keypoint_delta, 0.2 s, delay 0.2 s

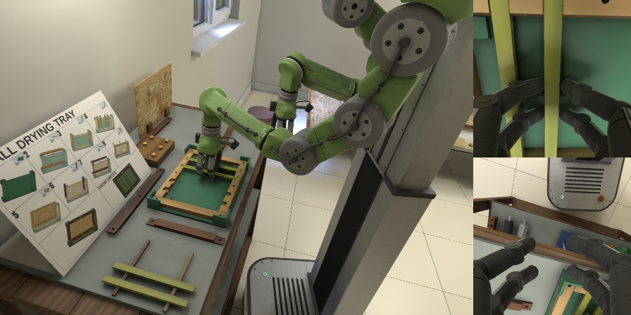R 204 539 938, 0 100 0, 6 0 -100, 33, tips 18 -25 147, 18 24 147, -18 24 147, -18 -24 147. L -32 627 827, 0 100 0, -26 0 -97, 17, tips 18 16 146, 18 -17 146, -18 -16 146, -18 16 147. Base. Camera 665, 5 56 83, 100 -10 0

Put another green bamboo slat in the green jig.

R500500500501500495500500504t500500499i500500500m500500500r500500500 L499475499498500491502500508t500504500i500496500m500496500r500505500 B500500500
